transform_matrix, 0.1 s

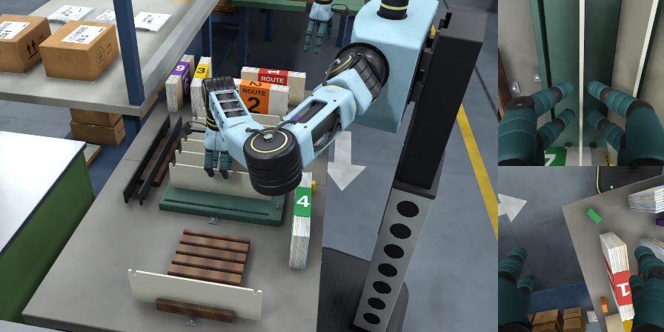R 312 -344 182, 0 0 -100, 0 100 0, 112, tips 19 -66 131, 19 66 131, -19 66 131, -19 -66 131. L 349 294 78, 0 1 -100, 26 -97 -1, 13, tips 19 15 131, 19 -15 131, -19 -15 132, -19 15 131. Base. Camera -83 1088 811, 32 -71 -62, -91 -42 2
right matrix: -1.000 0.000 -0.002 0.312 0.000 1.000 -0.001 -0.344 0.002 -0.001 -1.000 0.182; gripper: 0.112; thumb: 0.019 -0.066 0.131; index: 0.019 0.066 0.131; middle: -0.019 0.066 0.131; ring: -0.019 -0.066 0.131
left matrix: 0.966 0.257 -0.004 0.349 0.257 -0.966 0.011 0.294 -0.001 -0.012 -1.000 0.078; gripper: 0.013; thumb: 0.019 0.015 0.131; index: 0.019 -0.015 0.131; middle: -0.019 -0.015 0.132; ring: -0.019 0.015 0.131
base: 0.000 0.000 0.000

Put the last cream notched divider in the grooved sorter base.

right matrix: -1.000 0.000 -0.002 0.312 0.000 1.000 -0.002 -0.344 0.002 -0.002 -1.000 0.182
left matrix: 0.966 0.257 -0.004 0.349 0.257 -0.966 0.011 0.293 -0.001 -0.012 -1.000 0.095; index: 0.019 -0.016 0.131; ring: -0.019 0.014 0.131
